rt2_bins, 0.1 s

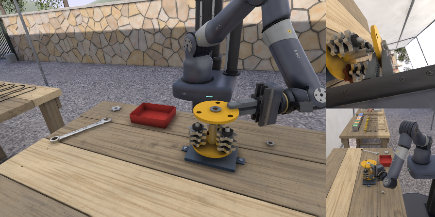R 481 206 971, 53 -85 -1, 1 -1 100, 8. Base. Camera 947 231 1210, -80 -39 -46, -41 91 -7

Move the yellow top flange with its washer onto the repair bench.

0 116 133 132 128 128 138 254 128 128 128
